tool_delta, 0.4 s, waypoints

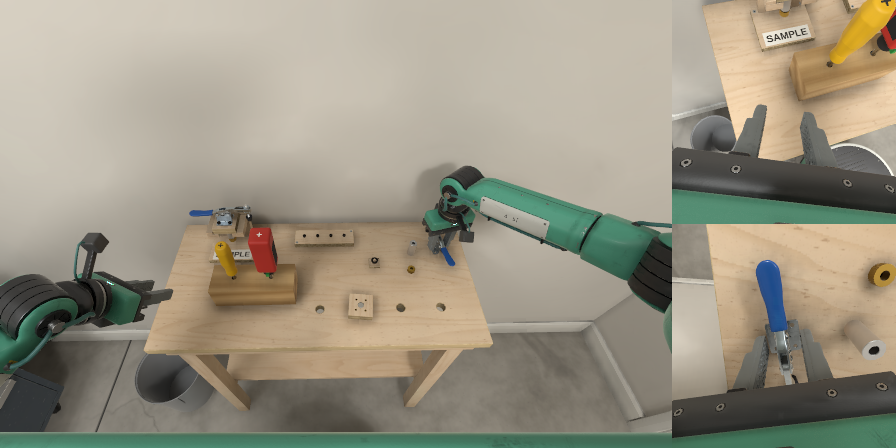R 274 707 522, 0 100 0, -96 0 -26, 34. L -347 571 309, 25 79 56, 91 0 -41, 36. Base. Head 0 50. Camera 731, 0 77 64, 100 0 0

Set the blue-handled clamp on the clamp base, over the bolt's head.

R500499501500500500466 L500500500 B500500500
